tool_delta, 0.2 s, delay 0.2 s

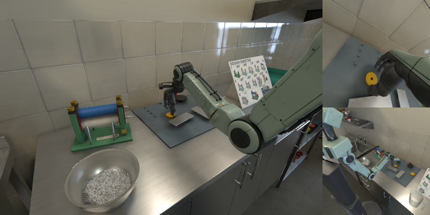R 43 389 762, 0 100 0, -25 0 97, 63, tips 19 15 148, 27 97 150, 5 97 150, -16 98 146. Base. Camera 448, -1 45 89, 100 2 0

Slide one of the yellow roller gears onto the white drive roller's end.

R500501512500500500500t500500500i500499500m500500500r500499500 B500500500
